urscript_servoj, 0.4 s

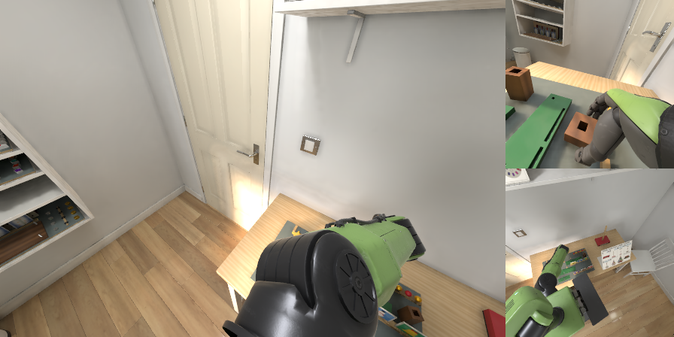R joints -54 48 56 41 73, 62 -512 31, 9 32 -94, 96 -28 0, 64, tips 15 7 124, 23 86 126, 6 86 125, -10 40 66. Torso joints 852. Base. Head -60 39. Camera 93 -75 839, 39 -68 -63, -87 -50 0
servoj([-0.9366, 0.8455, 0.9851, 0.7088, 1.2739])
rq_move(84)
set_thumb([0.015, 0.007, 0.124])
set_index([0.023, 0.086, 0.126])
set_middle([0.006, 0.086, 0.125])
set_ring([-0.010, 0.040, 0.066])
set_torso([0.852])
set_base([0.000, 0.000, 0.0000])
set_head([-1.0529, 0.6766])

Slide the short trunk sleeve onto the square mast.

servoj([-0.9367, 0.8462, 0.9836, 0.7115, 1.2750])
rq_move(116)
set_thumb([0.015, 0.014, 0.124])
set_index([0.023, 0.080, 0.126])
set_middle([0.006, 0.079, 0.125])
set_head([-1.0515, 0.6769])
